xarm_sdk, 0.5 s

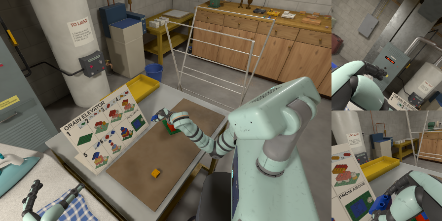R 466 -344 186, 78 5 -63, 6 -100 0, 16, tips 13 19 105, 12 58 105, 5 38 53. L 508 207 495, 17 -98 -13, -98 -18 3, 81, tips 13 10 103, 18 -89 104, 3 -89 105. Base. Camera 228 336 893, 19 -71 -68, -97 -24 -1
right.set_servo_cartesian([466.1, -343.7, 185.8, -179.8, -51.3, 3.5])
right.set_gripper_position(170)
right.move_thumb(12.9, 19.1, 104.6)
right.move_index(12.4, 57.9, 105.2)
right.move_middle(5.2, 37.6, 53.4)
left.set_servo_cartesian([508.3, 206.9, 494.6, 167.9, -82.3, -67.8])
left.set_gripper_position(850)
left.move_thumb(12.7, 10.3, 103.3)
left.move_index(17.8, -89.0, 104.3)
left.move_middle(3.4, -89.5, 105.3)
base.move(0.0, 0.0, 0.0)

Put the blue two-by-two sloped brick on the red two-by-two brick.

right.set_servo_cartesian([410.6, -408.2, 182.3, -180.3, -50.7, -28.6])
right.set_gripper_position(9)
right.move_thumb(12.9, 33.1, 100.6)
right.move_index(14.4, 44.1, 101.4)
right.move_middle(5.2, 37.6, 52.3)
left.set_servo_cartesian([508.2, 206.9, 494.9, 167.7, -82.3, -67.7])
base.move(0.1, 0.0, 0.0)
